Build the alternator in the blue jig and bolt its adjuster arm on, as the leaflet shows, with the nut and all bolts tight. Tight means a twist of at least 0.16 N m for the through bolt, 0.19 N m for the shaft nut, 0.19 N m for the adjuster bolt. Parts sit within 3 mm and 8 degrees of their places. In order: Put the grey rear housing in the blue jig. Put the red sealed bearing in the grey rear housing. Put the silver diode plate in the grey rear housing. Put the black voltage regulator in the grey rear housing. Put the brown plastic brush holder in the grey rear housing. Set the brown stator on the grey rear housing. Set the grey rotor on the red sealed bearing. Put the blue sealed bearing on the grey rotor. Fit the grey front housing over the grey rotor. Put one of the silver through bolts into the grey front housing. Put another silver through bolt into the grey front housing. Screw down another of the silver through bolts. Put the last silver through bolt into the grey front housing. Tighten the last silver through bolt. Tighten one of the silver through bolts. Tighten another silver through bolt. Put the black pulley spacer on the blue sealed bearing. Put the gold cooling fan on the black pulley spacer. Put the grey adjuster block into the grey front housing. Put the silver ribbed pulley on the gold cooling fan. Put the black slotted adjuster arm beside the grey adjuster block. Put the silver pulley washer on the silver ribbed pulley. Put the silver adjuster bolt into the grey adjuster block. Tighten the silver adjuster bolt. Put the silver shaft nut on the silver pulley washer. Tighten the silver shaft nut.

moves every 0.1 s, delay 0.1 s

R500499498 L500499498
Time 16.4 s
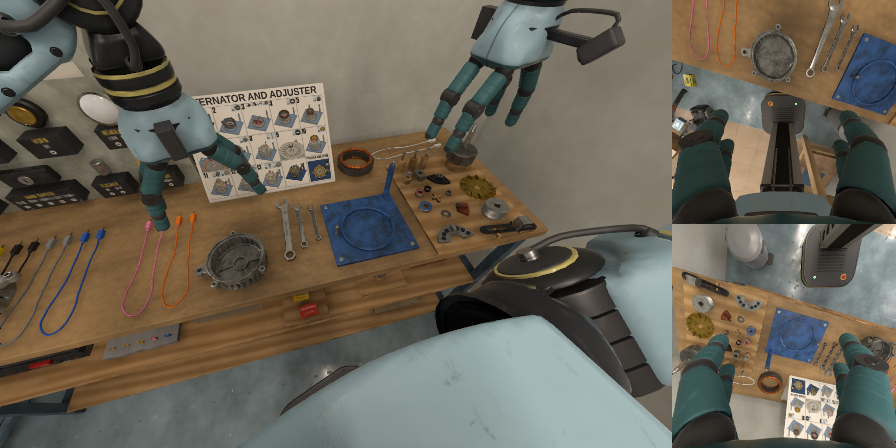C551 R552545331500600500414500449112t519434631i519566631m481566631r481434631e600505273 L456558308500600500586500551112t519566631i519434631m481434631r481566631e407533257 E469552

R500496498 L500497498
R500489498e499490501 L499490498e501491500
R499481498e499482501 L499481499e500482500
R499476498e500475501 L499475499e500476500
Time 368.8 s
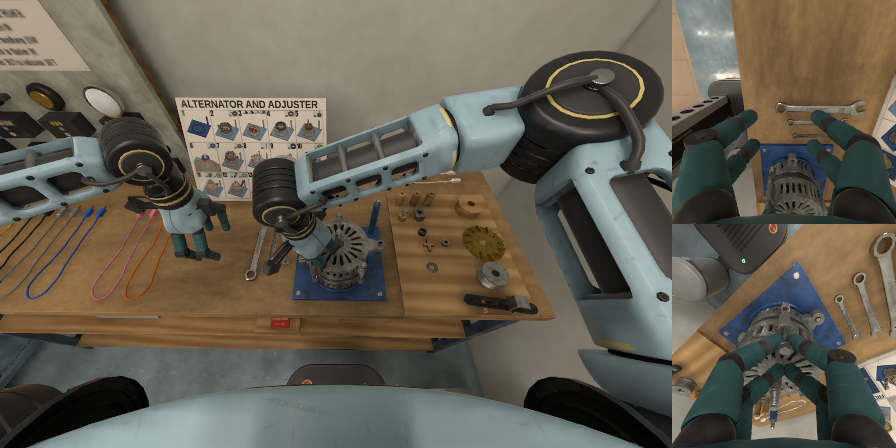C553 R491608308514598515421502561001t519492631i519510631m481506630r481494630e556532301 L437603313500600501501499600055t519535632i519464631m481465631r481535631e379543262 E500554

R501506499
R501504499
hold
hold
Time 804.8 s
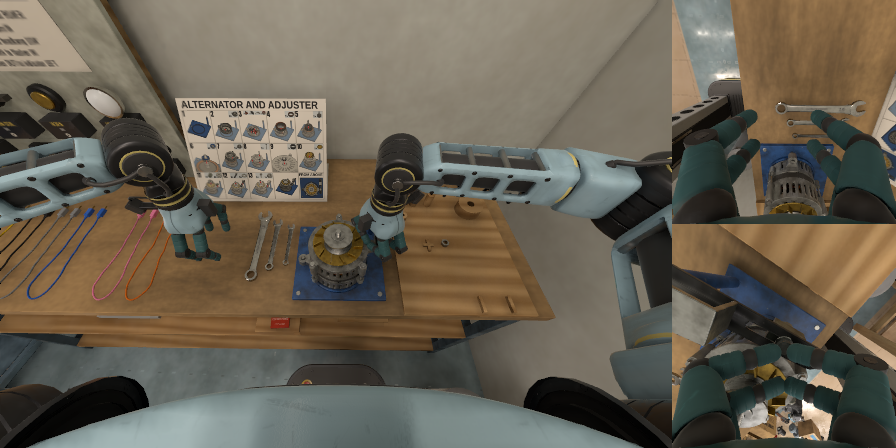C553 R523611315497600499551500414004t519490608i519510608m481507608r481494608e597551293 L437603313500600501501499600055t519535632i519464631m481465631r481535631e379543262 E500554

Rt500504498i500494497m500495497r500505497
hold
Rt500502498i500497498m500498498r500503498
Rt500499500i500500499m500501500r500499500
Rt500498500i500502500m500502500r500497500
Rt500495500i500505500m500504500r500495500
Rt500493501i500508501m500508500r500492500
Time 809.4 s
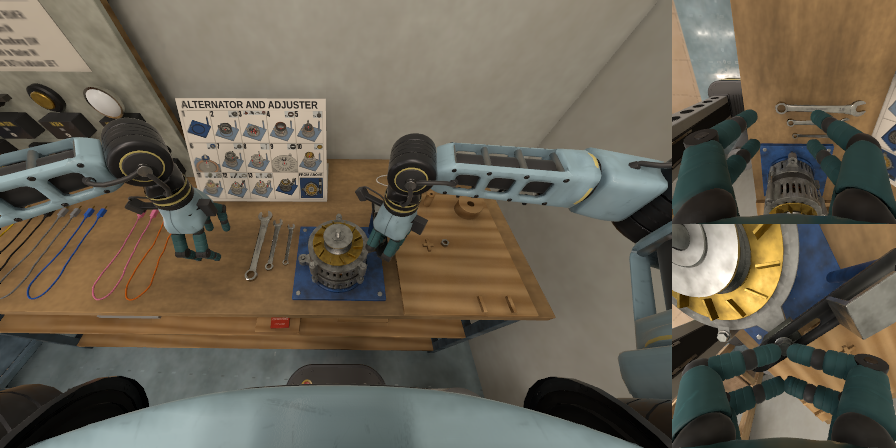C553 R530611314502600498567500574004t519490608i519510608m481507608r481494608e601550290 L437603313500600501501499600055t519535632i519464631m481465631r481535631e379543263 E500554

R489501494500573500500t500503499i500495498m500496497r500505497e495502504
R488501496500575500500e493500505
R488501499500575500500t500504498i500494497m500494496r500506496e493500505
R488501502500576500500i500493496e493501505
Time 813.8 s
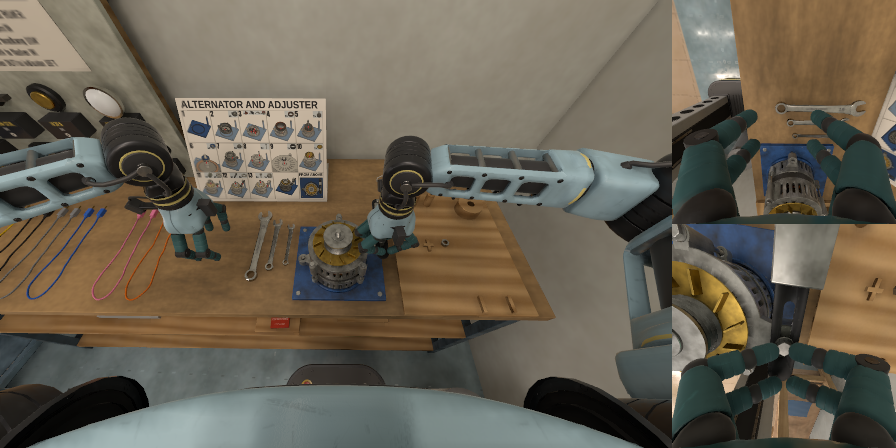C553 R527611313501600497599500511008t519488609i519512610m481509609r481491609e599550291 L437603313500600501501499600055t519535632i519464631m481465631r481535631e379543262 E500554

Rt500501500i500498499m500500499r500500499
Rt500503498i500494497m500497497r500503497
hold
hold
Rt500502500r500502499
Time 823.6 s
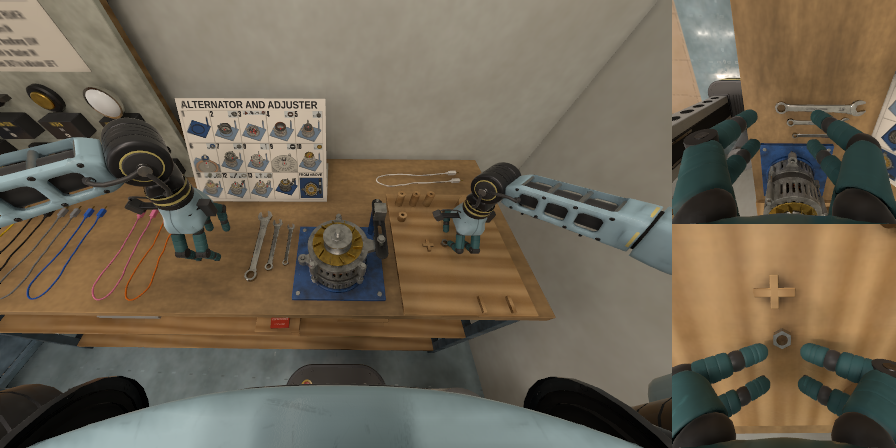C553 R583639334502600500501499600027t519479609i519522609m481521609r481479609e618559271 L436603313500600501501499600055t519535632i519464631m481465631r481535631e379543262 E500554

R500512498
R500511498
R500509499
R501508499
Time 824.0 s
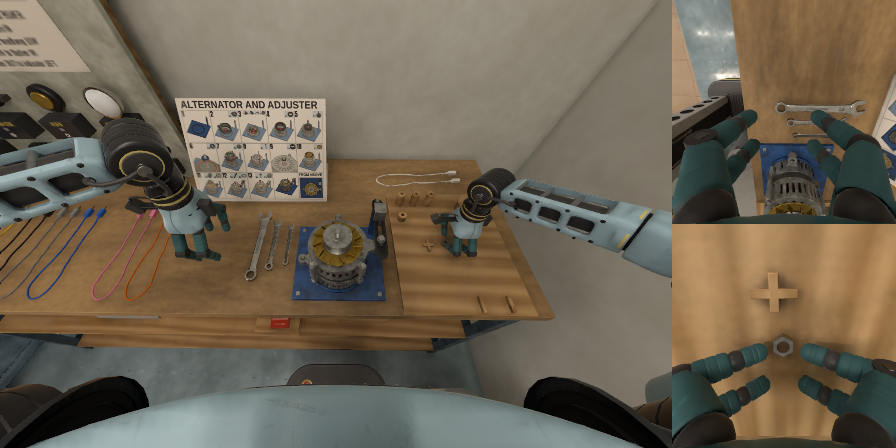C553 R583643334502600499502501600027t519479609i519522609m481521609r481479609e617560272 L436603313500600501501499600055t519535632i519464631m481465631r481535631e379543262 E500554

R501507499
R500505499
hold
hold
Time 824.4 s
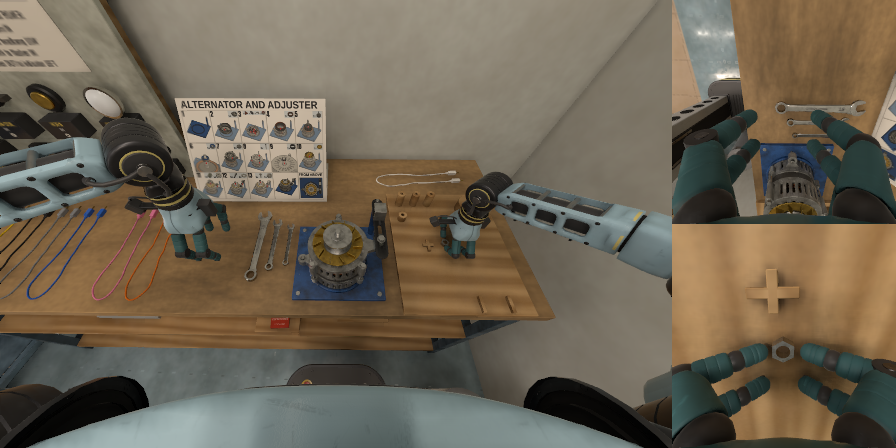C553 R583645334502600499502501600027t519479609i519522609m481521609r481479609e616561272 L436603313500600501501499600055t519535632i519464631m481465631r481535631e379543262 E500554

hold
R500500499t500505500i500495500m500495500r500505500
R500501498
Rt500505500m500495500r500505500
Rt500505500i500496500m500495500r500505500
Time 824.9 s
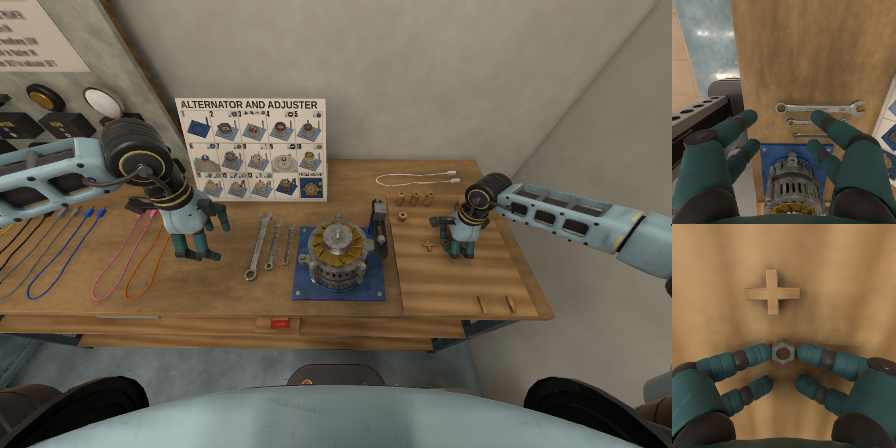C553 R583646334502600500502500600019t519483609i519518609m481518609r481482609e616561272 L436603313500600501501499600055t519535632i519464631m481465631r481535631e379543262 E500554

Rt500505500i500496500m500495500r500505500
Rt500499500i500501500m500495500r500505500
Ri500501500m500495500r500505500
Rt500498500m500495500r500505500
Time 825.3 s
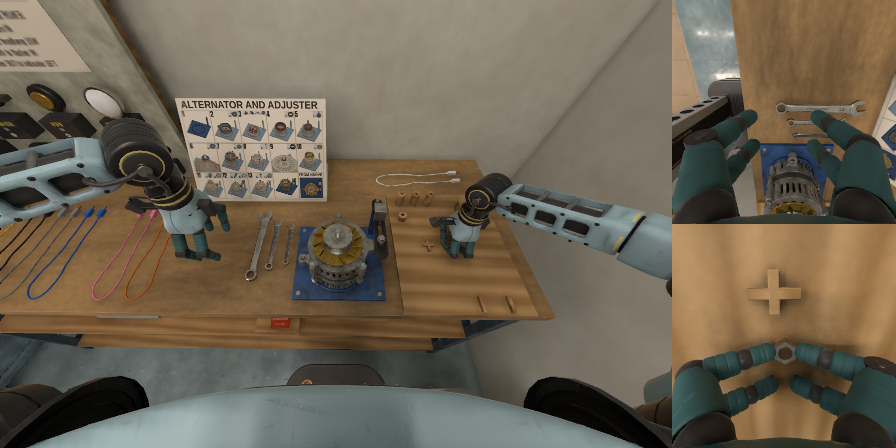C553 R583646334502600500502500600016t519485609i519518609m481513609r481487609e616561272 L437603313500600501501499600055t519535632i519464631m481465631r481535631e379543262 E500554

Rm500495500r500505500
Rm500495500r500505500
Rm500495500r500505500
Rt500501499i500498499m500499499r500501499
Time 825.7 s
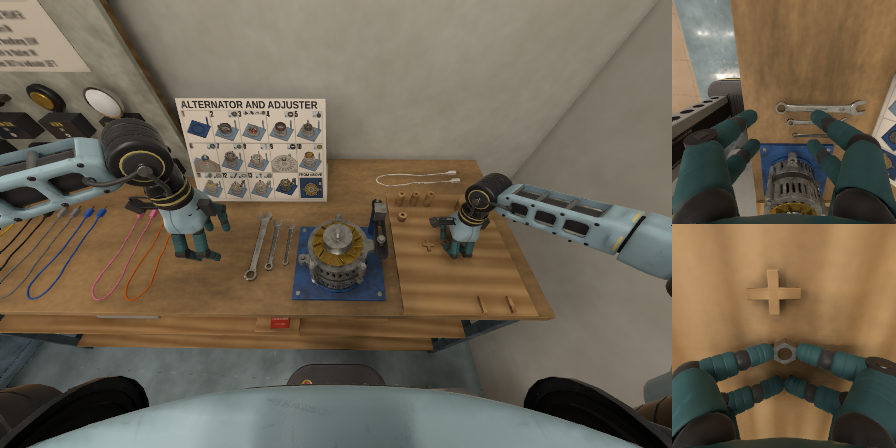C553 R583646334502600500502500600018t519484609i519518609m481507609r481493609e616561272 L437603313500600501501499600055t519535632i519464631m481465631r481535631e379543262 E500554

Rt500503498i500496498m500498497r500502497
Rt500504497i500493496m500496495r500504495
Rt500504498i500494497
Ri500494497m500495497r500505497
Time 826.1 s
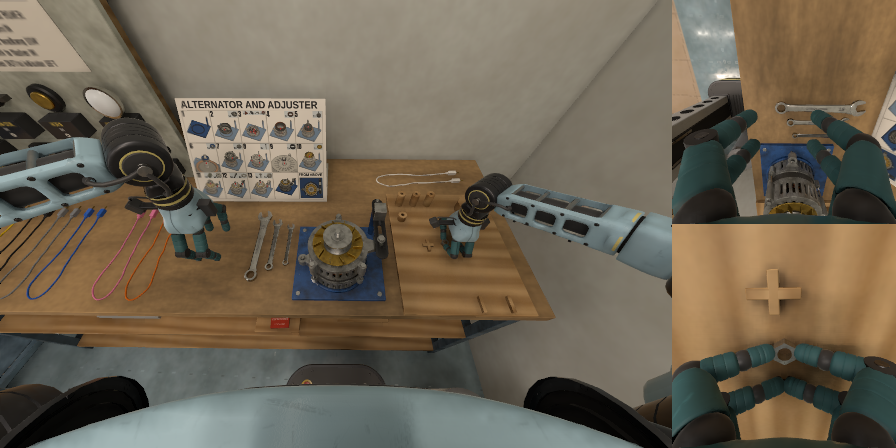C553 R583646334502600500502500600015t519485608i519516608m481506607r481494607e616561272 L436603313500600501501499600055t519535632i519464631m481465631r481535631e379543262 E500554

hold
Rr500504498
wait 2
R500497499
R500495499
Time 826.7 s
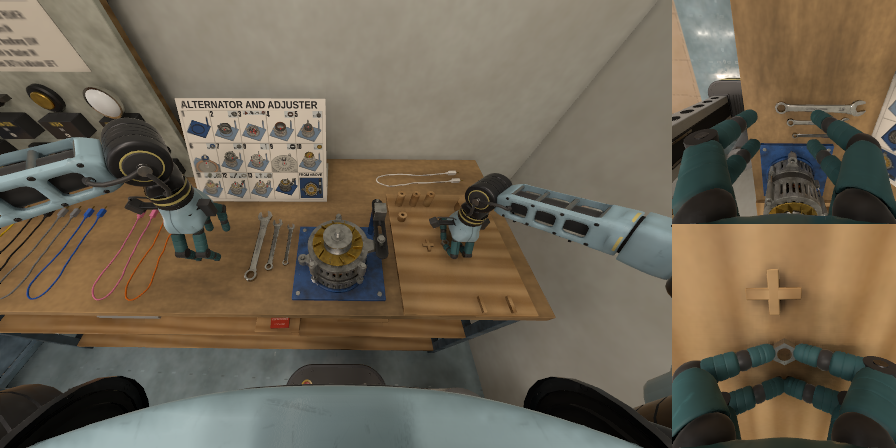C553 R583646334502600500502500600014t519485608i519516608m481506608r481494608e616561272 L436603313500600501501499600055t519535632i519464631m481465631r481535631e379543262 E500554

R500493499
R500492499
R500490499
R500489499
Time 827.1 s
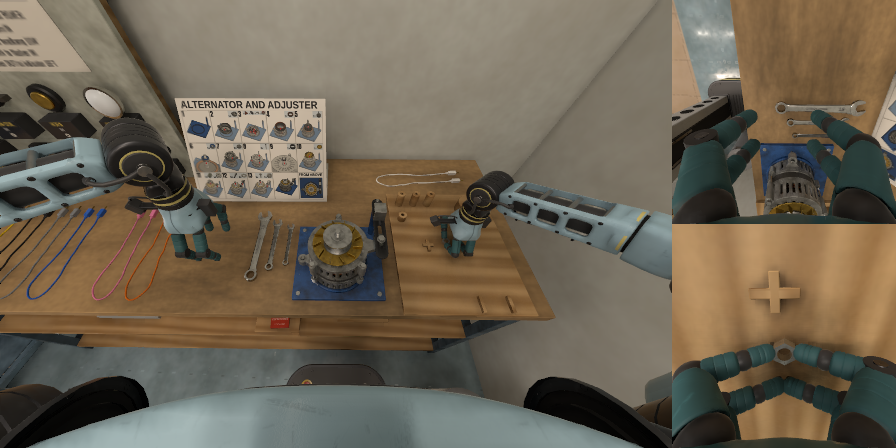C553 R583643334502600500502500600014t519485608i519516608m481506608r481494608e617560271 L436603313500600501501499600055t519535632i519464631m481465631r481535631e379543262 E500554

hold
R500495499
hold
hold
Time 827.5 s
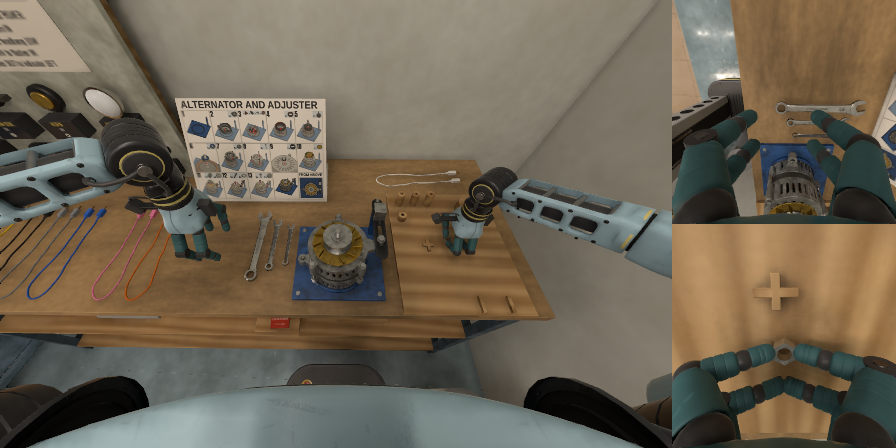C553 R583641334502600500502500600014t519485608i519516608m481506608r481494608e617560271 L436603313500600501501499600055t519535632i519464631m481465631r481535631e379543262 E500554

hold
R499496499
R498492499
R496484500500498500500
R494476500500496500500
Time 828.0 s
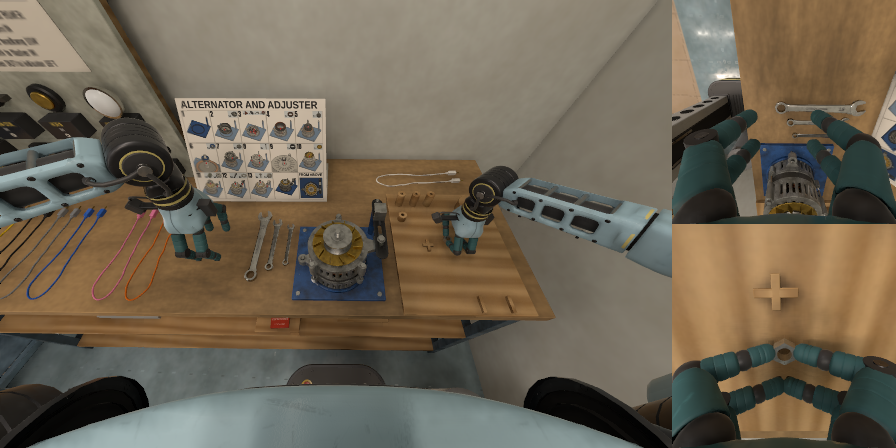C553 R583640334502600500502500600014t519485608i519516608m481506608r481494608e617559271 L436603313500600501501499600055t519535632i519464631m481465631r481535631e379543262 E500554

R489467501500492500500
R484460500500488500500e499487504
R478456499500486500500e498484506
R473454496500484500500
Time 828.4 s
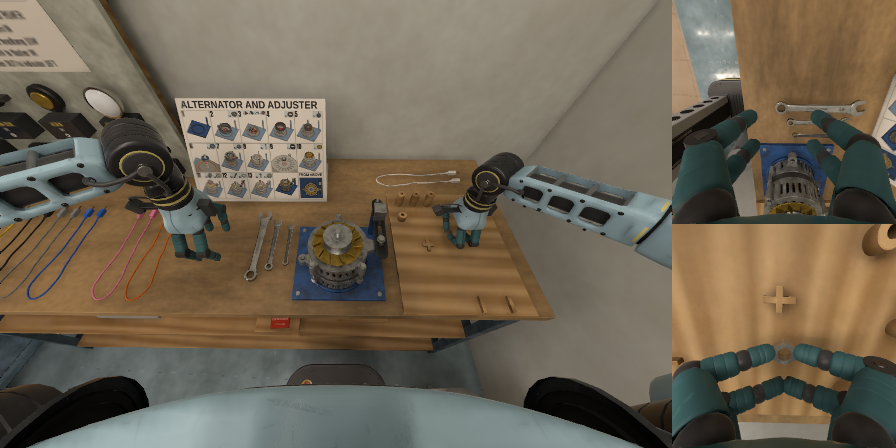C553 R580631334502600500495500600014t519485608i519516608m481506608r481494608e618557271 L436603313500600501501499600055t519535632i519464631m481465631r481535631e379543262 E500554

R467455491499483500500
R462457485499483500500
R457460480499483500500
R453464478500483500500
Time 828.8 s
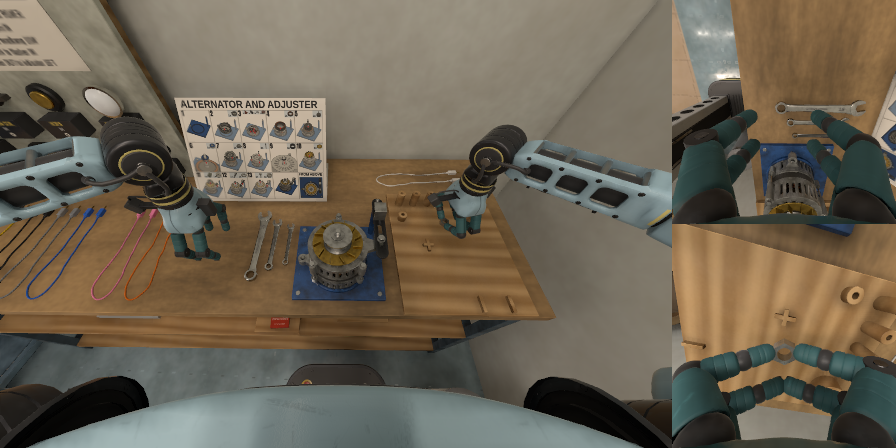C553 R570616332502600501476500597014t519485608i519516608m481506608r481494608e617551273 L436603313500600500501500600055t519535632i519464631m481465631r481535631e379543262 E500554

R451469479500483500500
R449473480499483500500
R447477482499483501500
R444480483499483501500
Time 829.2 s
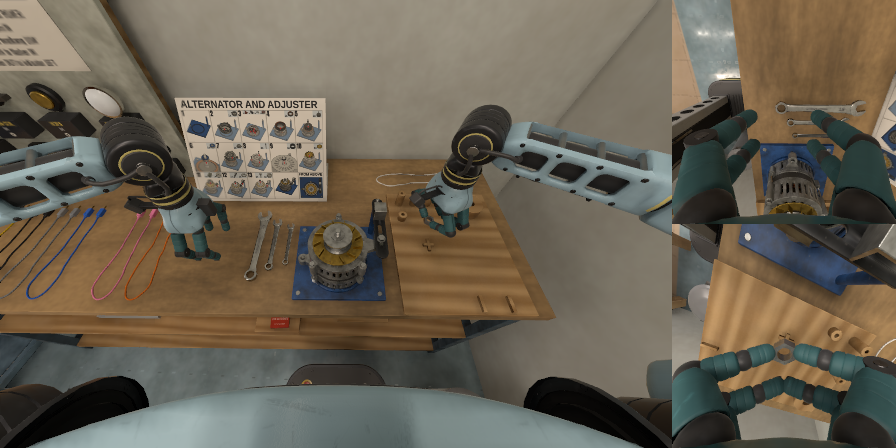C553 R554605326502600501458500591014t519485608i519516608m481506608r481494608e613548278 L437603313500600501501499600055t519535632i519464631m481465631r481535631e379543262 E500554

R442485487499483501500
R441489491500483500500
R440495495500483500500e458495532
R439498498500483501500e454495530
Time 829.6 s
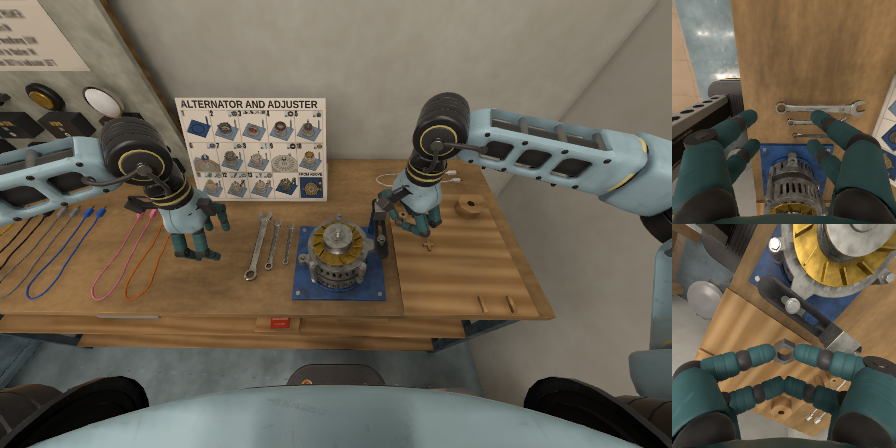C553 R536599322502600501441501581014t519485608i519516608m481506608r481494608e603546288 L437603313500600501501499600055t519535632i519464631m481465631r481535631e379543262 E500554

R442502500500483501500
R446504501500483501500
R455507501500484501500
R464509500501485501500
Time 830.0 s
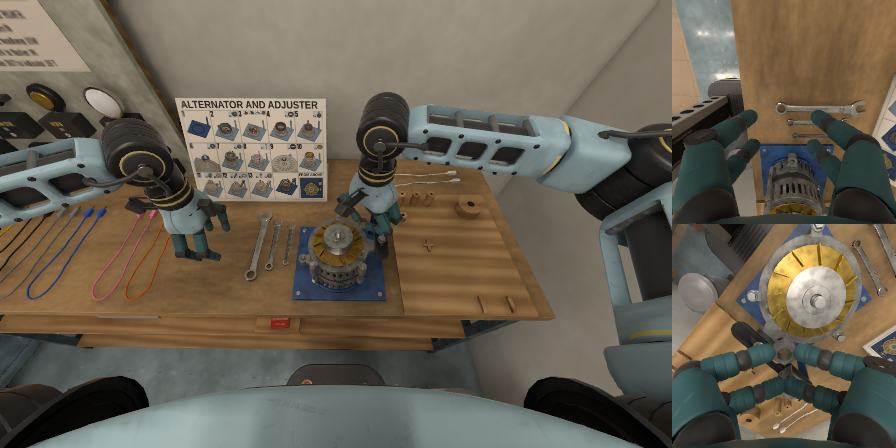C553 R516600322502600500427501568014t519485608i519516608m481506608r481494608e588545297 L437603313500600501501499600055t519535632i519464631m481465631r481535631e379543262 E500554

R475508500501488501500
R484506500501491501500
R491503500
hold
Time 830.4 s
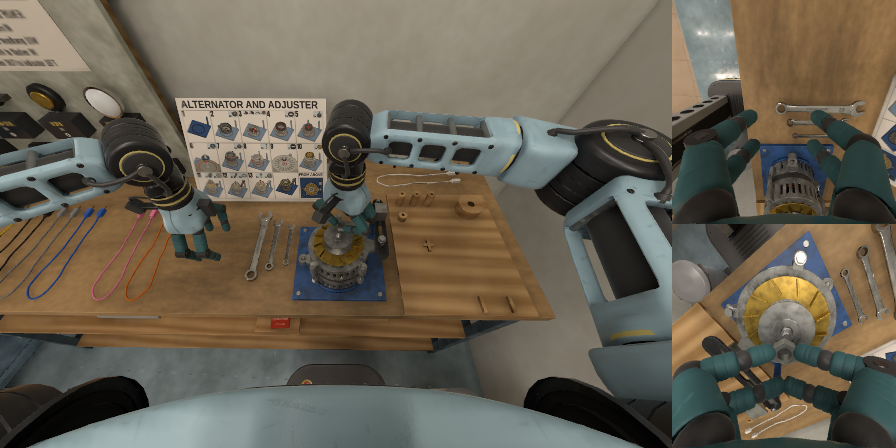C554 R506602322502600501417501556014t519485608i519516608m481506608r481494608e579547301 L437603313500600501501499600055t519535632i519464631m481465631r481535631e379543262 E500554

hold
R501500499
hold
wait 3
R502500499
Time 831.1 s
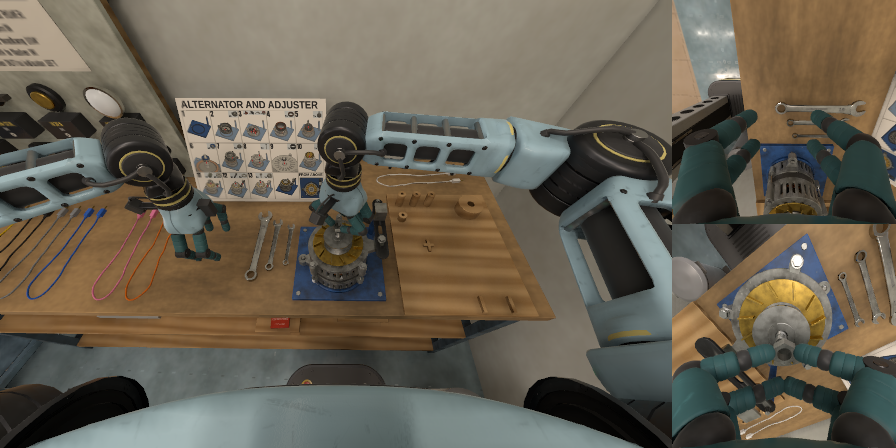C553 R505603323501600501416500555014t519485608i519516608m481506608r481494608e578547301 L437603313500600501501499600055t519535632i519464631m481465631r481535631e379543262 E500554

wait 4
R501500498
R502500497
hold
R502501497
R501501497
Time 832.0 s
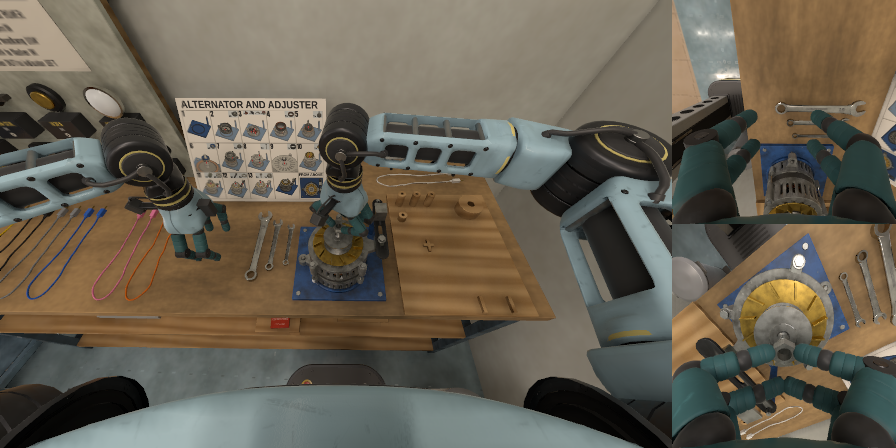C553 R505603322501600501416500555014t519485608i519516608m481506608r481494608e578547301 L437603313500600501501499600055t519535632i519464631m481465631r481535631e379543262 E500554

R501501497
R501500497
hold
hold
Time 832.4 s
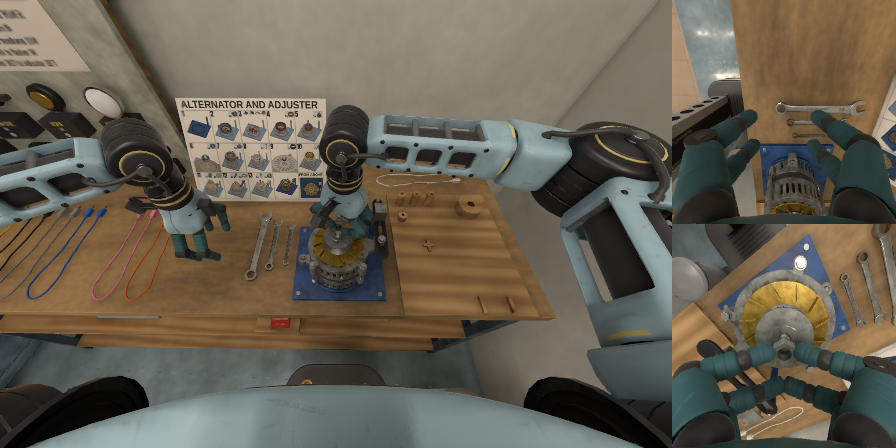C553 R505604322501600501416500555014t519485608i519516608m481506608r481494608e579547301 L437603313500600501501499600055t519535632i519464631m481465631r481535631e379543262 E500554

hold
hold
hold
R500500499
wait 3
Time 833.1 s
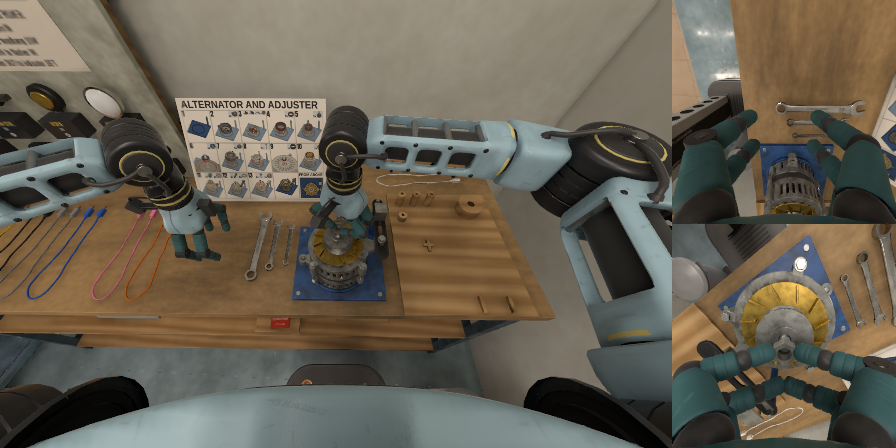C553 R505604321501600501416500555014t519485608i519516608m481506608r481494608e579547301 L437603313500600501501499600055t519535632i519464631m481465631r481535631e379543262 E500554

R501500498
R501501498
hold
R501502499
hold
R501501499
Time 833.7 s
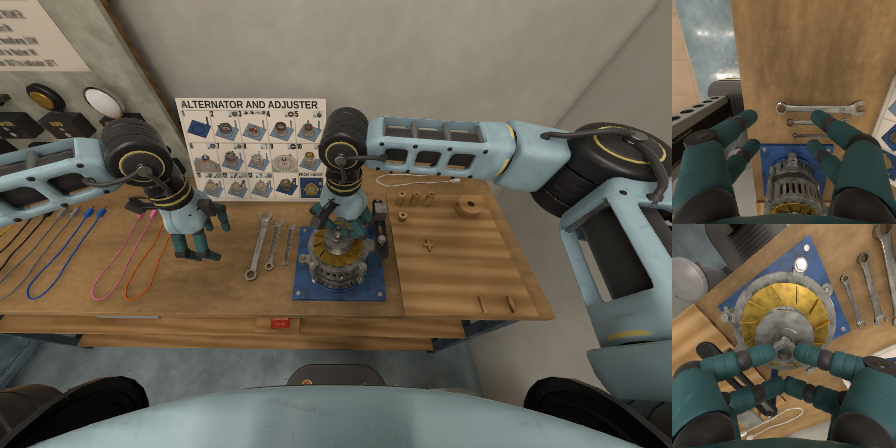C553 R505604321501600501416500555014t519485608i519516608m481506608r481494608e578548301 L437603313500600501501499600055t519535632i519464631m481465631r481535631e379543262 E500554

R501501499
hold
hold
hold
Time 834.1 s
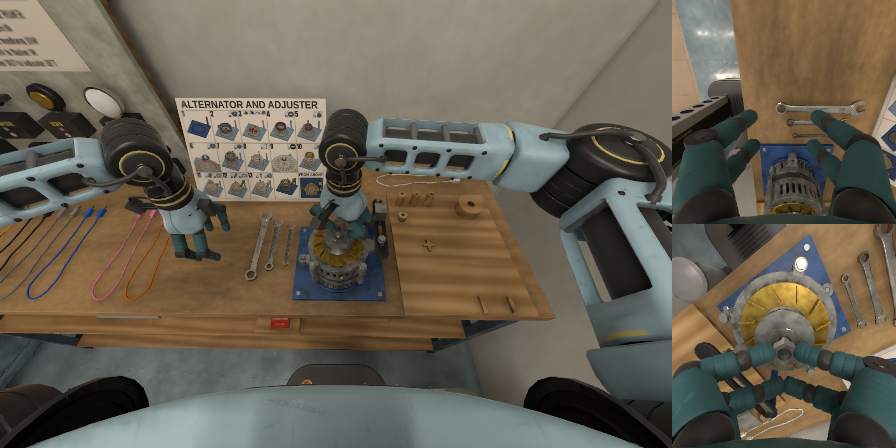C553 R505605321501600501416500555014t519485608i519516608m481506608r481494608e578548301 L437603313500600501501499600055t519535632i519464631m481465631r481535631e379543262 E500554

hold
R501500499
R501501499
R501502499
R501502499
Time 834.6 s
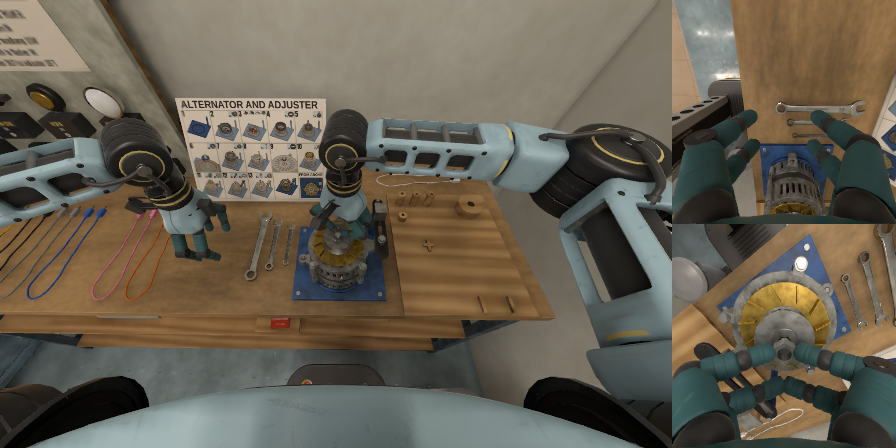C553 R505605321501600501416500555014t519485608i519516608m481506608r481494608e578548301 L437603313500600501501499600055t519535632i519464631m481465631r481535631e379543262 E500554

R501502499
hold
R501501499
hold
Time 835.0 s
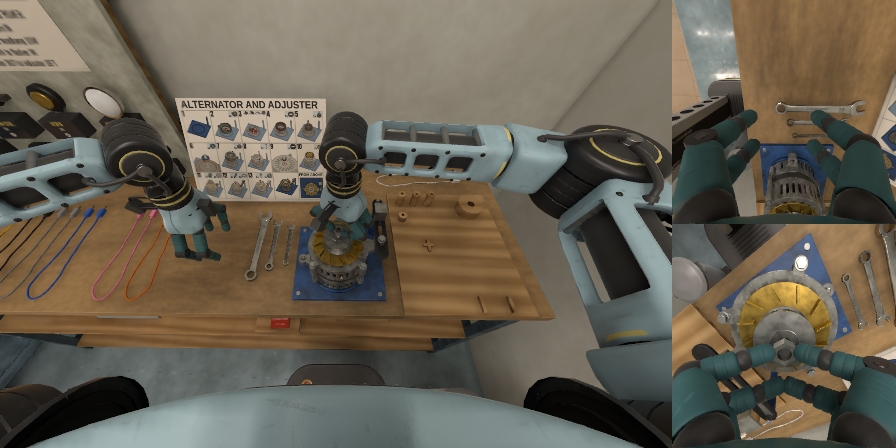C553 R505606321501600501416500555014t519485608i519516608m481506608r481494608e578548301 L437603313500600501501499600055t519535632i519464631m481465631r481535631e379543262 E500554

hold
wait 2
R501500498
R502500498500505500500
R503500498500512500500
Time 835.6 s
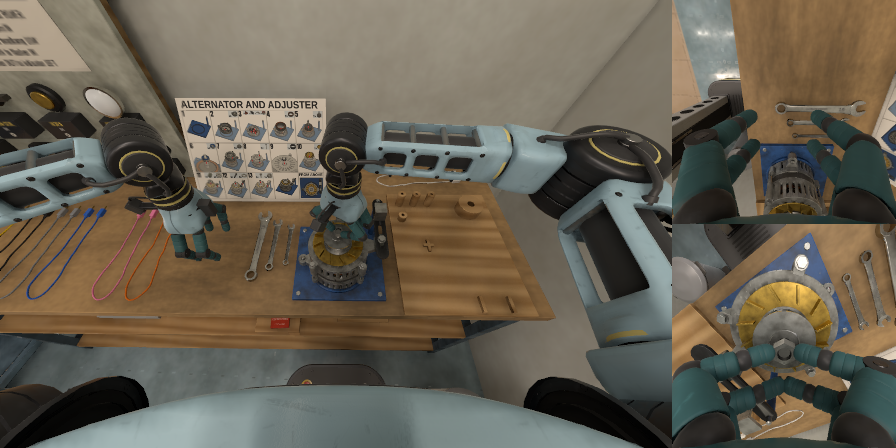C554 R505606321501600501416500555014t519485608i519516608m481506608r481494608e578548301 L437603313500600501501499600055t519535632i519464631m481465631r481535631e379543262 E500554

R504500496500524500500
R505500495500535500500
R506500493500545500500
R506500492500551500500
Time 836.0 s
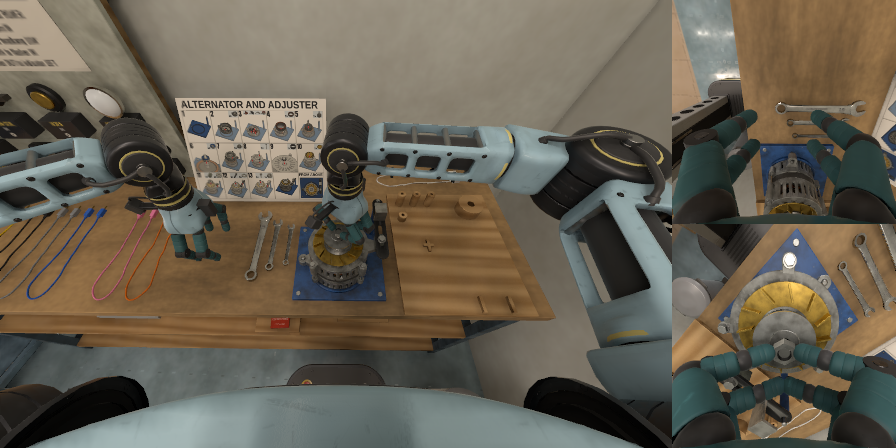C553 R506606321501600501431500572014t519485608i519516608m481506608r481494608e579549301 L437603313500600501501499600055t519535632i519464631m481465631r481535631e379543262 E500554

R505500491500553500500
R503500490500554500500
R502500489500555500500
R501500489500555500500
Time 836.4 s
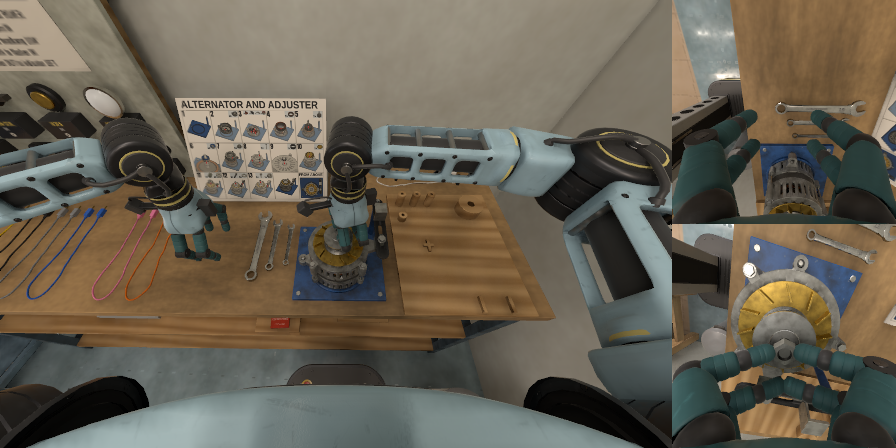C554 R507606318502600500482500598014t519485608i519516608m481506608r481494608e581549300 L437603313500600501501499600055t519535632i519464631m481465631r481535631e379543262 E500554

R499500489500555500500e499497500
R498500490500555500500
R496500490500555500500
R495500491500555500500
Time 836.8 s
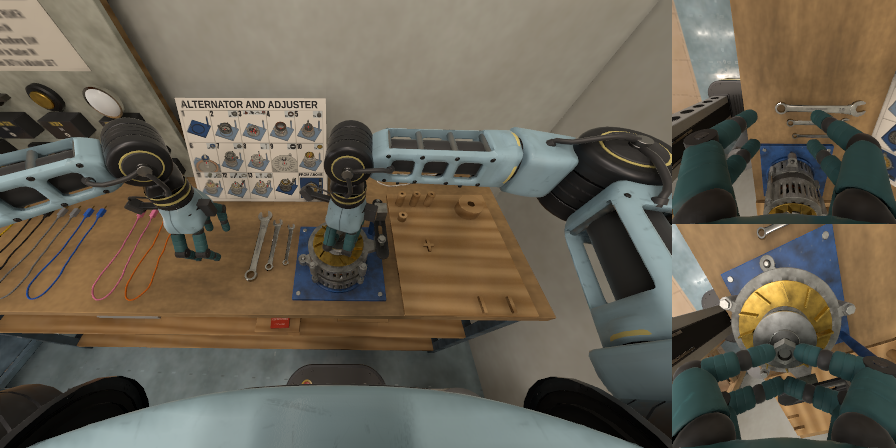C554 R507606315501600499544500590014t519485608i519516608m481506608r481494608e581548300 L437603313500600500501500600055t519535632i519464631m481465631r481535631e379543262 E500554

R494500492500555500500
R493500493500554500500
R492500495500552500500
R492500496500548500500
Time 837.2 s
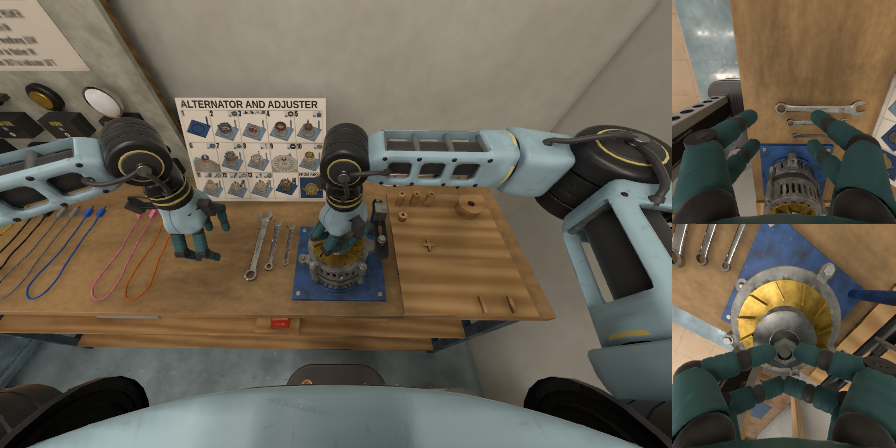C554 R505606313501600498588500547014t519486608i519516608m481506608r481494608e579548300 L437603313500600500501500600055t519535632i519464631m481465631r481535631e379543262 E500554

R494500497500539500500
R496500498500528500500
R498500498500516500500
hold
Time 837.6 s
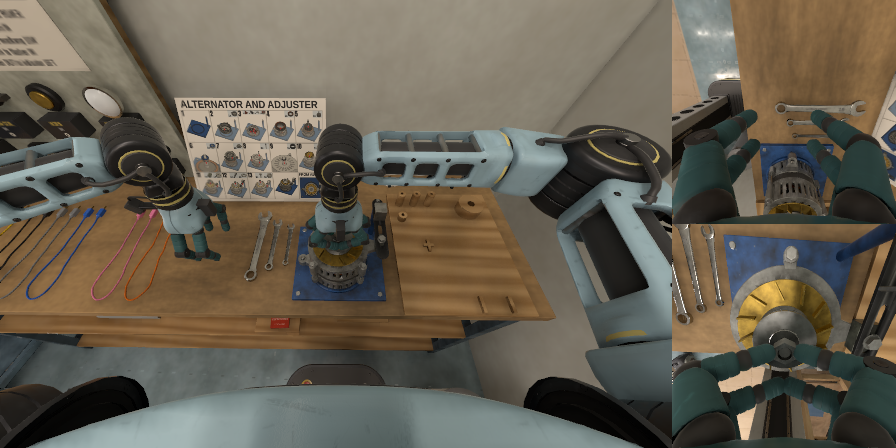C554 R502606313500600498600500501014t519486608i519516608m481506608r481494608e578548301 L437603313500600501501499600055t519535632i519464631m481465631r481535631e379543262 E500554

hold
hold
hold
R498500498501512500500
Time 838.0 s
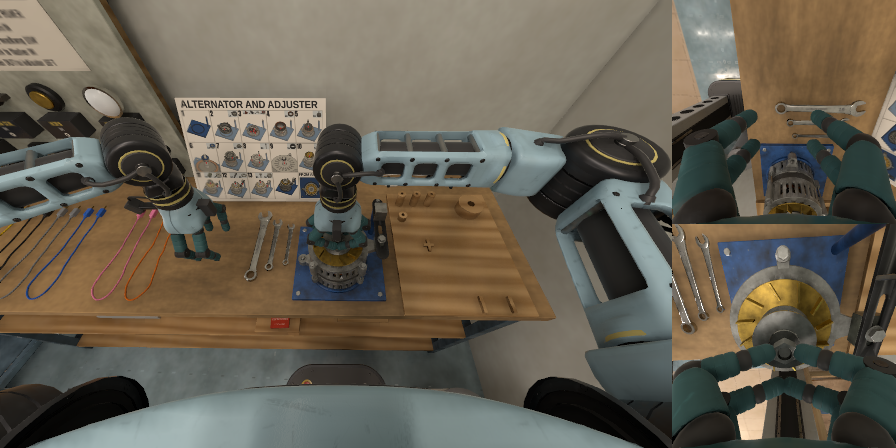C554 R502606313500600498600500495014t519486608i519516608m481506608r481494608e578548301 L437603313500600501501499600055t519535632i519464631m481465631r481535631e379543262 E500554

R496500498501526500500
R493500500500543500500
R492500501500555500500
R491500503500563500500
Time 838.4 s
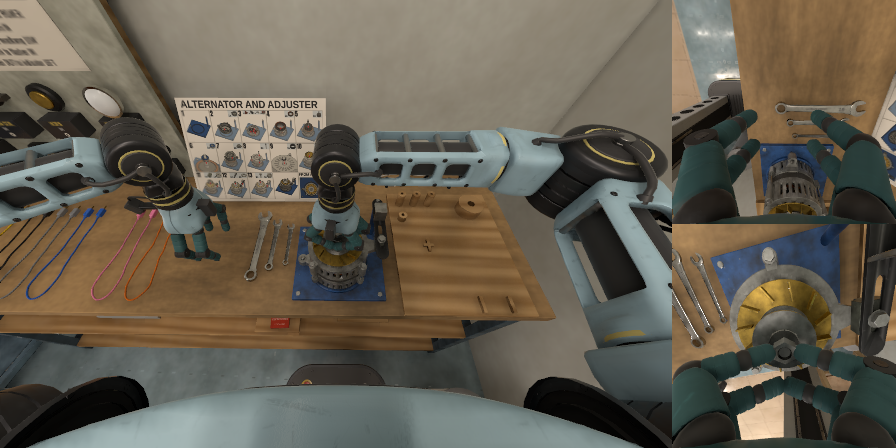C554 R501606313499600498596500471014t519486608i519516608m481506608r481494608e577548301 L437603313500600501501499600055t519535632i519464631m481465631r481535631e379543262 E500554

R492500505500566500500
R493500507500567500500
R495500508500567500500e495498501
R497500510500567500500e495497501
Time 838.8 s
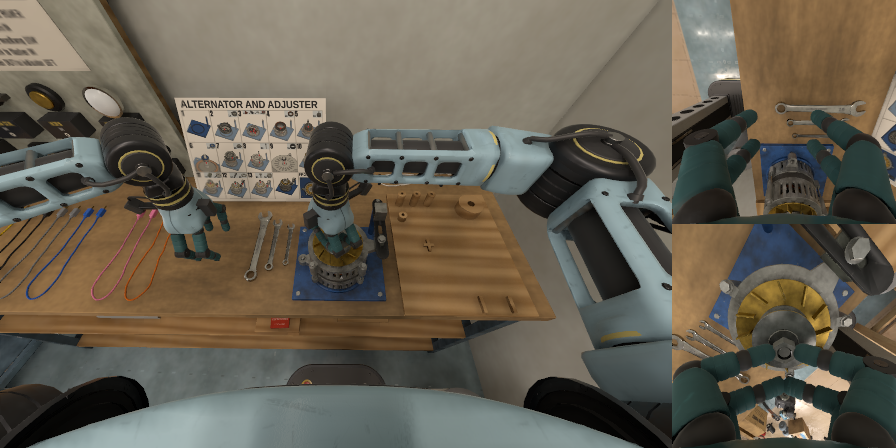C554 R498606315498600499552500415014t519485608i519516608m481506608r481494608e574549302 L437603313500600501501499600055t519535632i519464631m481465631r481535631e379543262 E500554

R499500510501567500500e496497501
R502500510501567500500e499498500
R504500510500568500500e500499500
R506500509500568500500e501500500
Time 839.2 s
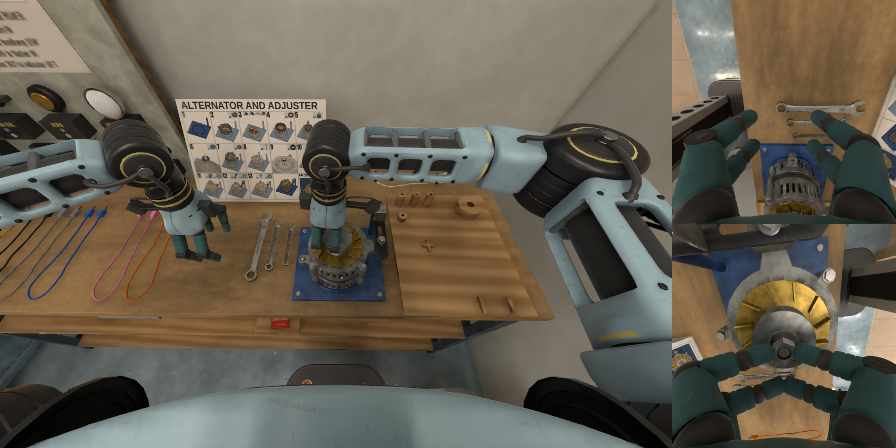C554 R498607319498600500479500402014t519485608i519516608m481506608r481494608e573549302 L437604313500600500501500600055t519535632i519464631m481465631r481535631e379543262 E500554

R507500507500566500500e504500499
R508500505500559500500e504498499
R508500503500548500500
R505500501500531500500
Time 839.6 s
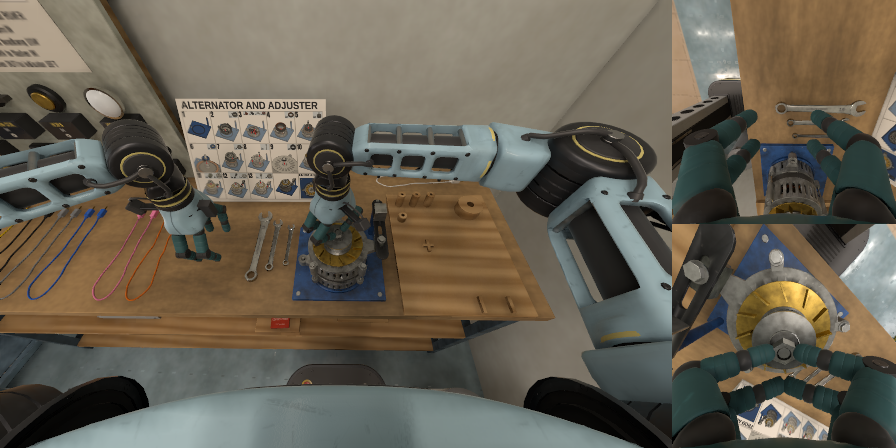C553 R500607321499600501418500443014t519485608i519516608m481506608r481494608e574548302 L437603313500600501501499600055t519535632i519464631m481465631r481535631e379543262 E500554

R503500500500516500500
hold
hold
hold
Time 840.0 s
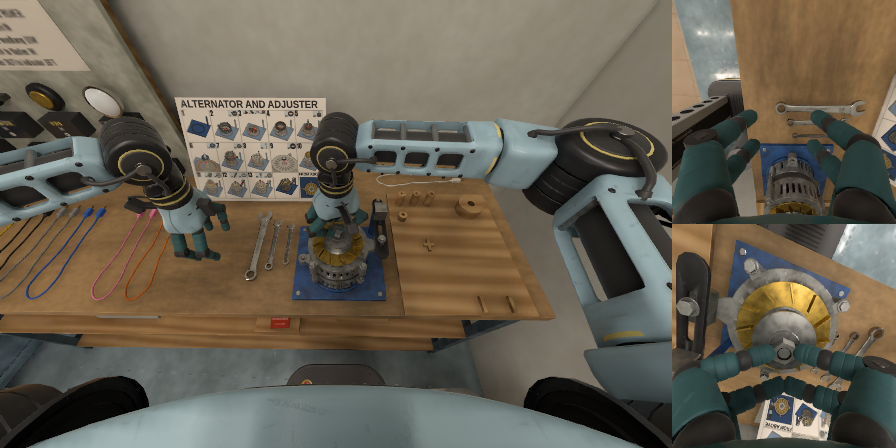C553 R501606322499600501406500467014t519485608i519516608m481506608r481494608e575547302 L437603313500600501501499600055t519535632i519464631m481465631r481535631e379543262 E500554

hold
Rt500502500i500497499m500498499r500502499
Rt500500501i500501500m500499500r500499500
Rt500498500i500502500m500502500r500498500
Rt500496500i500504500m500504500r500496500
Rt500492499i500507500m500513500r500488500
Rt500492500m500513500r500488500
Rt500496501i500502501m500511501r500490501
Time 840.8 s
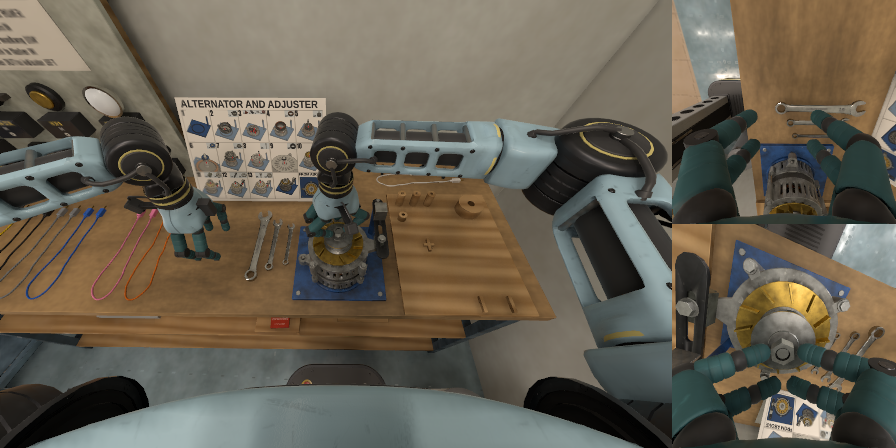C554 R501606322499600501406500467028t519478608i519522608m481515608r481485608e575547302 L437603313500600501501499600055t519535632i519464631m481465631r481535631e379543262 E500554

Rt500501501
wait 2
Rr500499500
hold
R500499499500496500500
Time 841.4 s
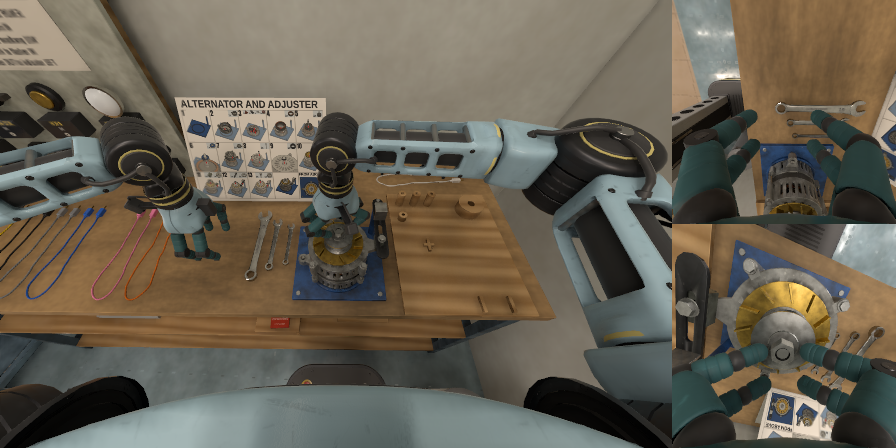C553 R501606322499600501406500467027t519479609i519521609m481521609r481479609e575547302 L437603313500600501501499600055t519535632i519464631m481465631r481535631e379543262 E500554

R499498498500489500500
R497498497500475500500
R495498496501458500500
R493499493501443500500
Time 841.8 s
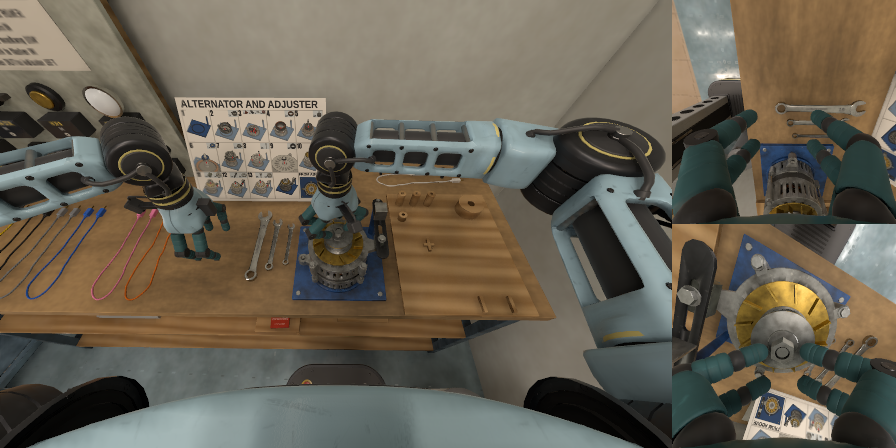C553 R500606322499600501416500445026t519479609i519521609m481521609r481479609e574547302 L437603313500600501501499600055t519535632i519464631m481465631r481535631e379543262 E500554

R493498491501434500500
R495498488500429500500
R497498487500426500500
R500499486500425501500
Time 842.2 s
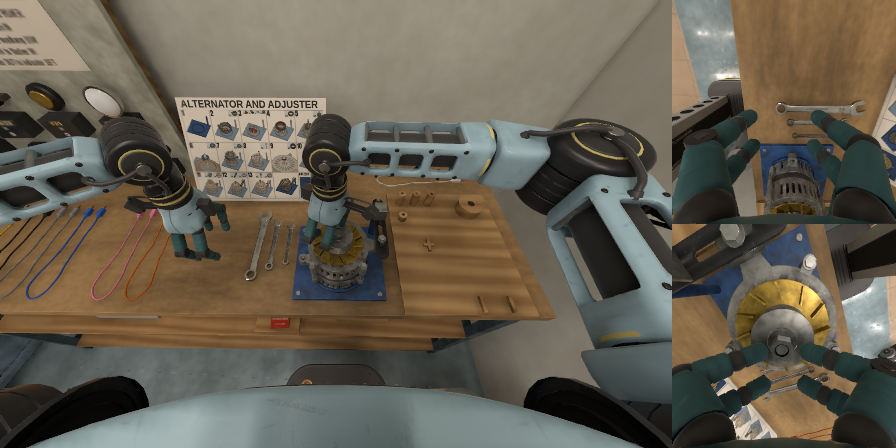C553 R498606319498600500479500402026t519479609i519521609m481521609r481479609e573547302 L437603313500600501501499600055t519535632i519464631m481465631r481535631e379543262 E500554

R502499486500425501500
R505499487500425500500
R507498488500425500500
R509499490500425500500
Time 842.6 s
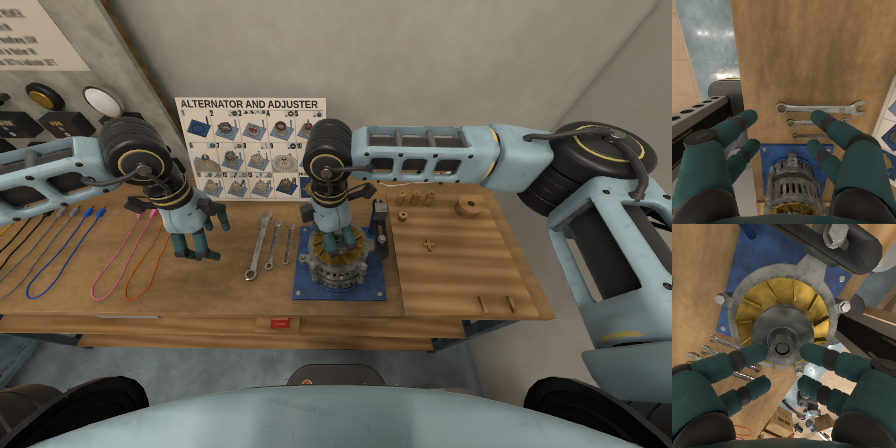C553 R498605315498600499551500414026t519479609i519521609m481521609r481479609e574548302 L437603313500600501501499600055t519535632i519464631m481465631r481535631e379543262 E500554

R511499491500425500500
R513499494500425500500
R514499497500426500500
R514500499500425500500e511497497
